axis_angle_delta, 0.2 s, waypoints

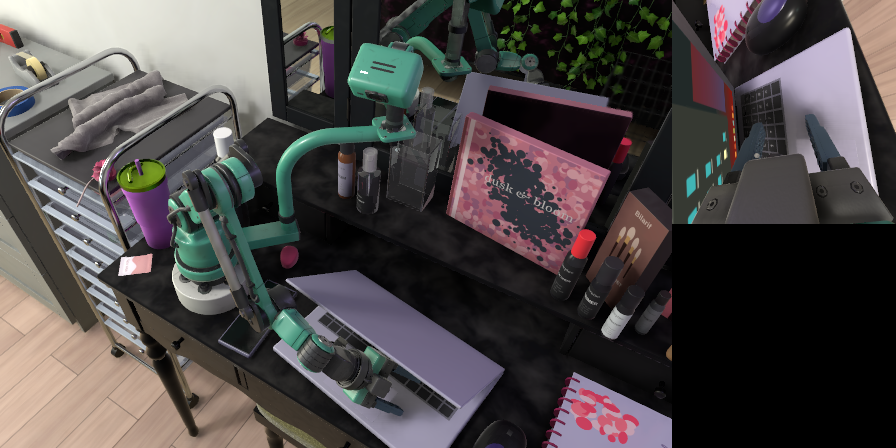R 324 264 43, 16 72 -68, 50 -65 -57, 47. Camera 677 67 807, -68 18 -71, 25 97 0

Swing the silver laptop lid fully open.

position: 0.0 1.9 -0.1; rotation: 0.75 0.61 -0.26 9.6; gripper: 5.7
